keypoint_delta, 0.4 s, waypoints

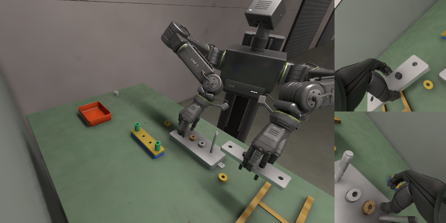R 108 437 542, -8 99 8, -75 -1 -66, 43, tips 12 11 104, 20 67 105, 6 67 105, -8 33 56, -18 33 50. L 259 359 332, 0 100 0, 75 0 66, 43, tips 12 -11 105, 20 -67 106, 6 -67 105, -8 -36 47, -18 -35 42. Camera 1368, 4 54 84, 100 -7 0

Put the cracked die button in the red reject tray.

R534537511499498511492500505t500500500i500500500m500500500r500500500l500500500 L500496501490501489512501509t502465489i498519497m499517495r500500500l500500500
